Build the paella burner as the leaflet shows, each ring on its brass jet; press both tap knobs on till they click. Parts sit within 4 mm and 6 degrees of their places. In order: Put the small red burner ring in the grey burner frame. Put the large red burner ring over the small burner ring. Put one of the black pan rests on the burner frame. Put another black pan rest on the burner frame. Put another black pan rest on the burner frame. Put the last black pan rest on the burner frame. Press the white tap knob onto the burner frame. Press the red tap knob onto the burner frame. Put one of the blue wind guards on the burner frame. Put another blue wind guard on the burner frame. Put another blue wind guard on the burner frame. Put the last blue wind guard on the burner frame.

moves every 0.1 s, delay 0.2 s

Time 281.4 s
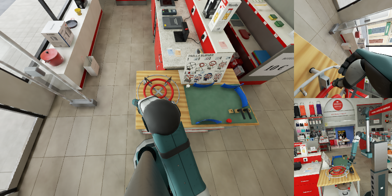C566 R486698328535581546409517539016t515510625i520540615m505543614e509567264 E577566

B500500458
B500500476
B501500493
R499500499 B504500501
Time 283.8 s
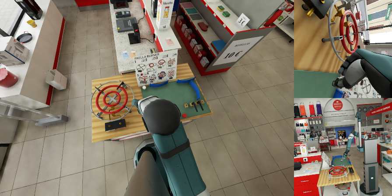C566 R486698328535581546409517539016t515510625i520540615m505543614e509567264 E577566

B573500500
B574500500
B574500500
B574500500
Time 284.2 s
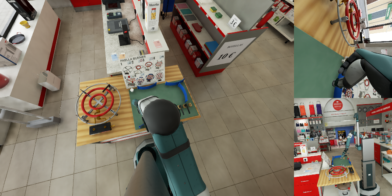C566 R486698328535581546409517539016t515510625i520540615m505543614e509567264 E577566

B574500500
B574500501
B573500501
B572500500
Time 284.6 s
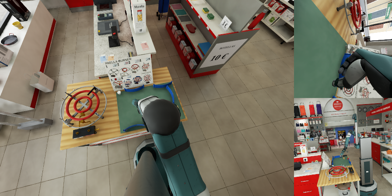C566 R486698328535581546409517539016t515510625i520540615m505543614e509567264 E577566

B571500500
B569500500
B566500500
B565500500
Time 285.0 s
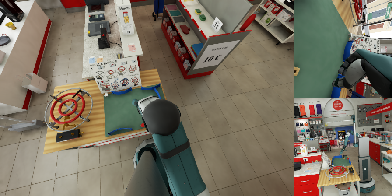C566 R486698328535581546409517539016t515510625i520540615m505543614e512567265 E577566

B562500500
B559500500
B556500500
B553500500
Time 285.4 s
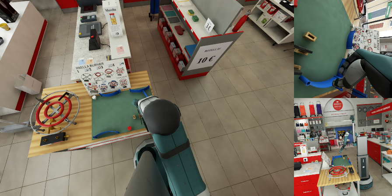C566 R486698328535581546409517539016t515510625i520540615m505543614e508567264 E577566

B550500500
B546500501
B542500501
B538500500
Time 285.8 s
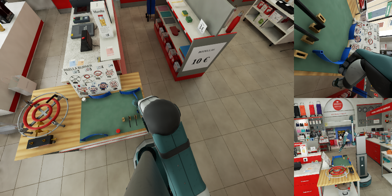C566 R486698328535581546409517539016t515510625i520540615m505543614e508567264 E577566

B533500500
B529500500
B525500500
B521500500
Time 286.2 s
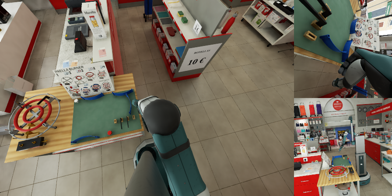C566 R485698328535581546409517538016t515510625i520540615m505543614e508567264 E577566

B516500500
B512500500
B506500500
B502500501
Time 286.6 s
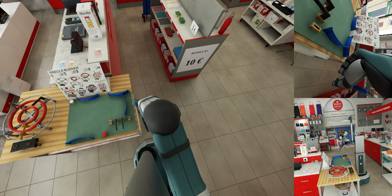C566 R486698328535581546409517538016t515510625i520540615m505543614e508567264 E577566

B500500509
B500500523
B500500538
R499500500 B500500551
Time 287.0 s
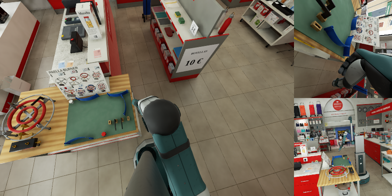C566 R486698328535581546409517538016t515510625i520540615m505543614e508567264 E577566

B500500561
R499500499 B500500568
B500500571
B500500572
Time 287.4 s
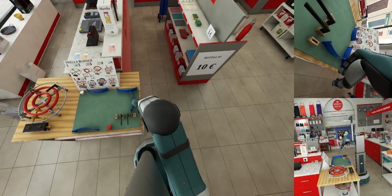C566 R485698328535581546409517538016t515510625i520540615m505543614e508567264 E577566

B500500570
B500500564
B500500555
B500500545
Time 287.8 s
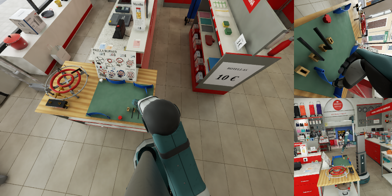C566 R486698328535581546409517538016t515510625i520540615m505543614e507567263 E577566

B500500533
B500500518
R501500500
hold
